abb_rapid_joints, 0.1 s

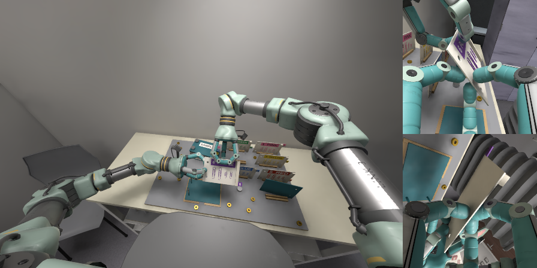R joints 94 7 -107 65 -90 128 10, 427 -25 197, -69 0 -73, -73 1 69, 0, tips 0 -8 132, 6 5 132, -5 5 132. L joints 38 48 -62 106 -42 46 -158, 412 35 173, 0 -100 0, -76 1 65, 12, tips 0 13 133, 13 -7 133, -12 -7 133. Torso joints 367. Base. Camera 110 14 629, 74 11 -67, 15 -99 0
T_ROB_R: MoveAbsJ [94.0,7.3,-106.5,64.7,-90.1,128.3,9.9], vmax, fine, tool0;
T_ROB_R: g_MoveTo 0.0;
T_ROB_R: Set_thumb [0.0,-8.3,132.2];
T_ROB_R: Set_index [5.6,5.3,131.9];
T_ROB_R: Set_middle [-5.1,5.2,132.2];
T_ROB_L: MoveAbsJ [38.2,47.6,-62.1,105.8,-41.6,46.0,-158.4], vmax, fine, tool0;
T_ROB_L: g_MoveTo 12.0;
T_ROB_L: Set_thumb [0.0,13.1,132.7];
T_ROB_L: Set_index [12.6,-7.5,132.6];
T_ROB_L: Set_middle [-12.4,-7.1,132.6];
Set_torso [367.3];
Set_base [0.0,0.0,0.0];

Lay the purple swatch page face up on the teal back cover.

T_ROB_R: g_MoveTo 16.1;
T_ROB_R: Set_thumb [0.0,10.1,116.4];
T_ROB_R: Set_index [-16.2,-9.4,107.3];
T_ROB_R: Set_middle [16.6,-9.7,107.1];
T_ROB_L: MoveAbsJ [38.2,47.6,-62.1,106.0,-41.7,45.7,-158.2], vmax, fine, tool0;
T_ROB_L: g_MoveTo 4.3;
T_ROB_L: Set_thumb [0.0,9.1,132.7];
T_ROB_L: Set_index [8.6,-4.5,132.6];
T_ROB_L: Set_middle [-8.4,-5.2,132.6];
Set_base [0.1,0.0,0.0];
